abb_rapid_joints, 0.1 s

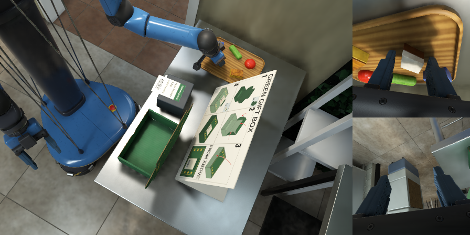R joints 9 -40 141 0 -66 0, 319 -254 140, 57 -9 -82, 16 99 0, 70. L joints 26 6 86 -23 -73 52, 464 496 23, 13 48 -87, -96 27 0, 50. Torso joints 736. Base. Camera 692 -184 991, -17 33 -93, 75 65 9
T_ROB_R: MoveAbsJ [9.2,-40.2,141.0,0.2,-65.6,-0.3], vmax, fine, tool0;
T_ROB_R: g_MoveTo 70.0;
T_ROB_L: MoveAbsJ [26.0,6.3,85.7,-23.3,-72.5,51.8], vmax, fine, tool0;
T_ROB_L: g_MoveTo 50.0;
Set_torso [735.8];
Set_base [0.0,0.0,0.0];

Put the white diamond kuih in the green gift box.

T_ROB_R: MoveAbsJ [9.1,-40.1,141.0,0.1,-65.6,-0.2], vmax, fine, tool0;
T_ROB_L: MoveAbsJ [26.0,6.3,85.6,-23.2,-72.6,51.8], vmax, fine, tool0;
T_ROB_L: g_MoveTo 47.0;
Set_base [0.0,-0.1,0.0];
